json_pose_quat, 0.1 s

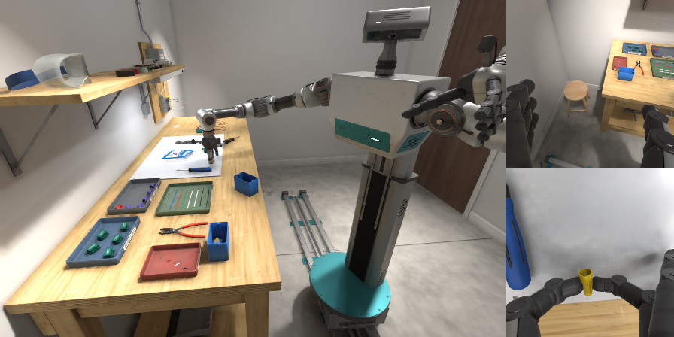R 577 -529 17, -1 -2 -100, -40 -92 2, 7, tips 0 -16 129, 23 92 138, 0 9 130, -23 90 139. L 353 365 414, 86 -12 -50, -19 -98 -9, 126, tips 0 76 145, 23 -74 147, 0 -74 147, -23 -74 147. Base. Camera 908 616 543, -40 -80 -44, -89 46 -2
{"right": {"position": [0.577, -0.529, 0.017], "rotation": [0.010, 0.979, -0.203, -0.002], "gripper": 0.007, "thumb": [0.000, -0.016, 0.129], "index": [0.023, 0.092, 0.138], "middle": [0.000, 0.009, 0.130], "ring": [-0.023, 0.090, 0.139]}, "left": {"position": [0.353, 0.365, 0.414], "rotation": [0.009, 0.859, -0.105, 0.501], "gripper": 0.126, "thumb": [0.000, 0.076, 0.145], "index": [0.023, -0.074, 0.147], "middle": [0.000, -0.074, 0.147], "ring": [-0.023, -0.074, 0.147]}, "base": [0.000, 0.000, 0.000]}

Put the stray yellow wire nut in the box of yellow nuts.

{"right": {"position": [0.580, -0.520, 0.047], "rotation": [0.008, 0.982, -0.188, 0.009], "gripper": 0.000, "thumb": [0.000, -0.013, 0.127], "index": [0.023, 0.091, 0.139], "middle": [0.000, 0.006, 0.128], "ring": [-0.023, 0.087, 0.141]}}
